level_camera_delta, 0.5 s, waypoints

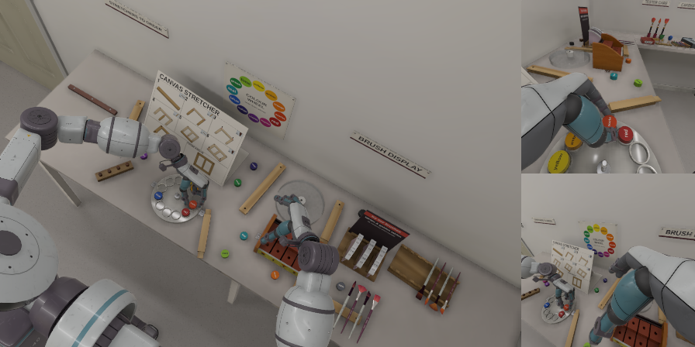R 166 1252 425, -54 82 20, 34 0 94, 119, tips 21 -14 152, 30 130 154, 6 130 154. L -105 1629 615, -8 82 -57, -99 0 14, 15, tips 22 -33 154, 23 -81 155, 9 -55 83. Base. Camera 1682, 9 90 42, 99 -10 0

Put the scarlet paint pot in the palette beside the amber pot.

R500500500t500500500i500500500m500500500 L500513499500498500485t501493499i501508499m500500500 B500500500
